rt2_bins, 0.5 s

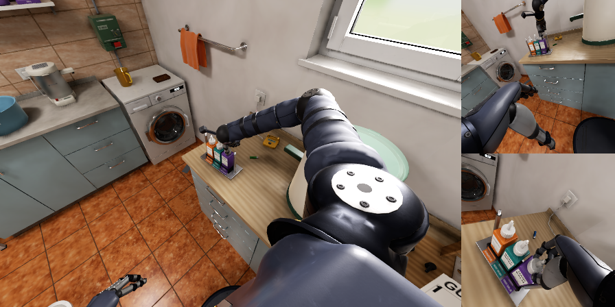R 555 -467 152, 7 3 -100, 47 -88 0, 14, tips 8 25 125, 21 64 125, 7 44 69, -10 41 63, -21 40 56. L 303 120 146, -18 -29 -94, -66 74 -10, 96, tips 15 12 123, 21 -106 124, 4 -106 125, -13 -107 122, -28 -104 102. Base. Head -44 47. Camera 108 -56 776, 49 -47 -73, -69 -72 0

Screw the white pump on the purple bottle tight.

0 128 128 128 128 128 128 202 127 113 130 125 143 132 128 128 128 128 128 128 128 128 128 128 128 128 128 128 128 0 128 128 128 128 128 128 128 128 128 128 128 128 128 128 128 128 128 128 128 128
